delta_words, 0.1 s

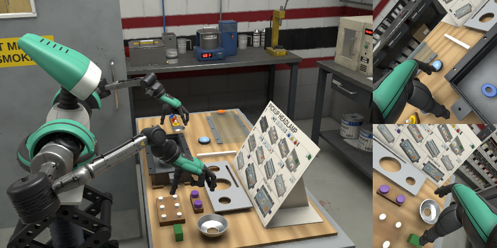R -2 617 929, 1 100 0, 98 -1 18, 96, tips 15 -12 123, 24 105 124, 6 106 125, -10 40 66, -22 39 60. L -78 653 1528, 1 100 0, -100 1 8, 94, tips 15 8 124, 24 -101 126, 6 -101 125, -10 -40 66, -22 -39 59. Base. Camera 773, -1 40 92, 100 3 0

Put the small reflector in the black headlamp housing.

R right 0t500500500i500500500m500500500r500500500l500500500 L right 7 down 3 away 49 ccw 9 close 1t500500500i500500500m500500500r500500500l500500500 B500500500
